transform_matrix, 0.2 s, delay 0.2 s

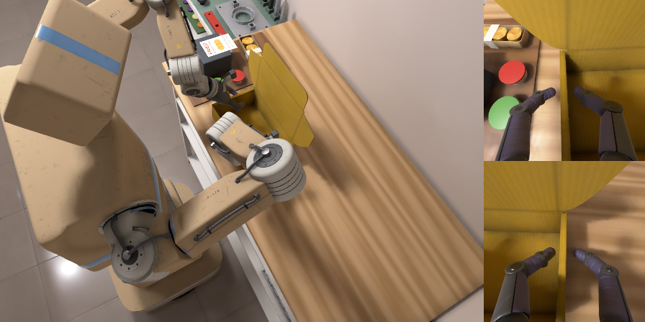R 468 -119 51, 67 0 -75, 0 -100 0, 28, tips 0 -23 146, 0 22 147. L 466 124 51, 67 0 -74, 0 -100 0, 28, tips 0 23 146, 0 -22 146. Base. Camera 106 -444 936, 26 36 -90, 87 -48 6
right matrix: 0.745 0.000 0.667 0.468 0.000 -1.000 0.000 -0.119 0.667 0.000 -0.745 0.051; gripper: 0.028; thumb: 0.000 -0.023 0.146; index: 0.000 0.022 0.147
left matrix: 0.742 -0.003 0.671 0.466 -0.002 -1.000 -0.002 0.124 0.671 0.000 -0.742 0.051; gripper: 0.028; thumb: 0.000 0.023 0.146; index: 0.000 -0.022 0.146
base: 0.000 0.000 0.000

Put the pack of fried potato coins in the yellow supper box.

right matrix: 0.745 0.000 0.667 0.468 0.000 -1.000 0.000 -0.119 0.667 0.001 -0.745 0.065; gripper: 0.027; thumb: 0.000 -0.022 0.146
left matrix: 0.742 -0.003 0.670 0.467 -0.003 -1.000 -0.002 0.123 0.670 0.000 -0.742 0.065; index: 0.000 -0.021 0.146
